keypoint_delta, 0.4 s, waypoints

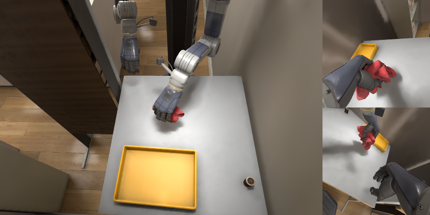R -152 678 612, 0 100 0, -4 0 -100, 24, tips 15 27 124, 21 66 125, 4 66 126, -13 67 121, -28 68 109. L -31 708 389, 0 100 0, 67 0 74, 16, tips 15 -32 124, 21 -63 125, 4 -62 125, -12 -63 121, -28 -65 110. Base. Camera 794, -5 86 50, 100 6 0

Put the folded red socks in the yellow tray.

R501500499500500505499500496t500500500i500500500m500500499r500501500l500500500 L501500499497501497502501504t500499500i501501500m501500500r500500500l500500500 B503504480
